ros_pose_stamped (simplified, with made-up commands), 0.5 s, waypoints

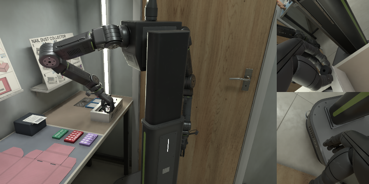R 0 -291 511, 29 -49 -82, -41 71 -57, 81, tips 13 -10 103, 18 89 104, 3 90 105, -11 90 102, -24 88 86. L 184 201 837, 1 0 -100, 64 77 1, 13, tips 13 -26 104, 20 -52 105, 4 -52 105, -9 -34 49, -18 -33 44. Base. Camera -882 588 1400, 81 -46 -36, -48 -88 2
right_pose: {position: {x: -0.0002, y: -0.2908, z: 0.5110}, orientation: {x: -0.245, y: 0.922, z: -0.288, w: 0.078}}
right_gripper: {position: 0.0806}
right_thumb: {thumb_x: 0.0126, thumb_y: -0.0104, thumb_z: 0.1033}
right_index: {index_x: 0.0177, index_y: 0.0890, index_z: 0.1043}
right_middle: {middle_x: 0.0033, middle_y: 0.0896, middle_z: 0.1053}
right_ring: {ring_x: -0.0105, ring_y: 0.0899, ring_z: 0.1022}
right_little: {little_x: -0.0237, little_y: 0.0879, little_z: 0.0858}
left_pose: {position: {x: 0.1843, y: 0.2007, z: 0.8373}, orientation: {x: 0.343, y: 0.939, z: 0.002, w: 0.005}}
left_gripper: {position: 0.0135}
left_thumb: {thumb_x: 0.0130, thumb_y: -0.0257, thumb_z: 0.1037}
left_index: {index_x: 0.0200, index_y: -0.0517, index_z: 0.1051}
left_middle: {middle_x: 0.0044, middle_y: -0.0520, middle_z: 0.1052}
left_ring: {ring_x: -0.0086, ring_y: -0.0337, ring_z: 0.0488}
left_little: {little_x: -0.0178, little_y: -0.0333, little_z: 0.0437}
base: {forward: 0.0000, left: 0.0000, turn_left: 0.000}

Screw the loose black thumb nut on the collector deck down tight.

right_pose: {position: {x: -0.0003, y: -0.2908, z: 0.5110}, orientation: {x: -0.245, y: 0.923, z: -0.286, w: 0.080}}
right_thumb: {thumb_x: 0.0125, thumb_y: -0.0103, thumb_z: 0.1033}
left_pose: {position: {x: 0.1864, y: 0.2004, z: 0.8389}, orientation: {x: 0.702, y: 0.712, z: -0.001, w: -0.002}}
left_gripper: {position: 0.0000}
left_thumb: {thumb_x: 0.0138, thumb_y: -0.0363, thumb_z: 0.1005}
left_index: {index_x: 0.0187, index_y: -0.0441, index_z: 0.1026}
left_middle: {middle_x: 0.0045, middle_y: -0.0454, middle_z: 0.1027}
left_ring: {ring_x: -0.0084, ring_y: -0.0355, ring_z: 0.0471}
left_little: {little_x: -0.0180, little_y: -0.0353, little_z: 0.0431}
